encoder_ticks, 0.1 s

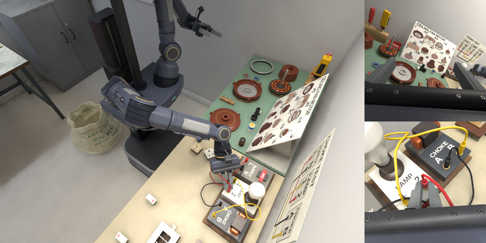R joints 9 61 29 73 78 -64 -79, 697 -236 68, 53 -46 -71, -67 -75 -1, 11. L joints 55 -16 -42 139 70 89 59, 237 387 282, 99 -13 -7, -9 -90 43, 110. Torso joints 455. Base. Camera 750 -560 876, -39 47 -79, 80 60 -4
2151,2745,2380,2877,2938,1323,1154,11,2668,1866,1565,3627,2839,3062,2724,110,455,0,0,2048

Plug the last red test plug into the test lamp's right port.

2153,2754,2377,2874,2936,1327,1156,0,2668,1865,1567,3627,2840,3060,2726,110,455,0,0,2048
